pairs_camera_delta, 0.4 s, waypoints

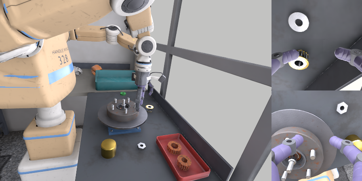R 16 59 574, -8 92 38, -21 35 -91, 41, tips 0 -30 146, 0 28 147. L 70 39 892, 7 97 25, 67 -23 70, 53, tips 0 35 134, 0 -35 134. Base. Camera 427, 8 -92 -38

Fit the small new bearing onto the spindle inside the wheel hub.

R: position x=+2 y=+6 z=-8 rotation rx=+0.5 ry=+0.0 rz=+0.2 grip=+1 thumb thumb_x=+0 thumb_y=+1 thumb_z=-1 index index_x=+0 index_y=+0 index_z=+0 | L: position x=+2 y=+3 z=-9 rotation rx=+0.5 ry=+0.0 rz=+0.2 grip=+1 thumb thumb_x=+0 thumb_y=+0 thumb_z=+0 index index_x=+0 index_y=-1 index_z=+0 | base forward=+0 left=-68 turn_left=-0.1
